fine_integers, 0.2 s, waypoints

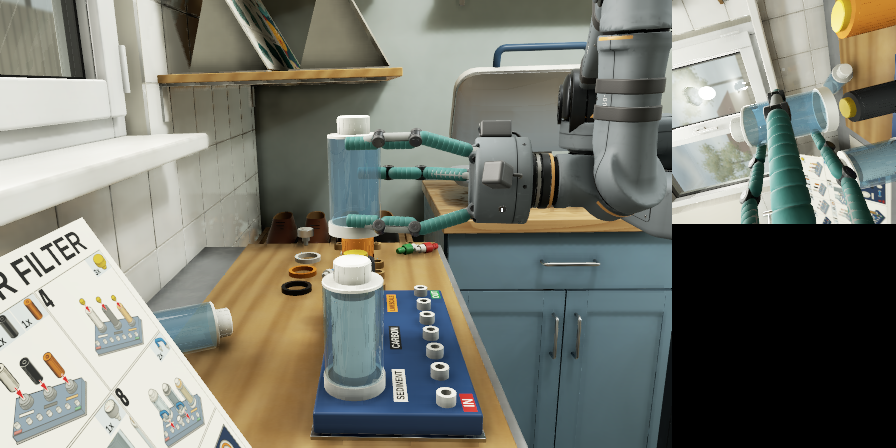R 565 279 1097, 99 -14 0, -6 -48 -87, 91. Base. Camera 540 948 1207, 8 -97 -24, -100 -7 -3
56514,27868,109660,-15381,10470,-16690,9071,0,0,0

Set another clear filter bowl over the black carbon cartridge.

56132,28417,108436,-15576,10180,-16740,7863,2,9,6
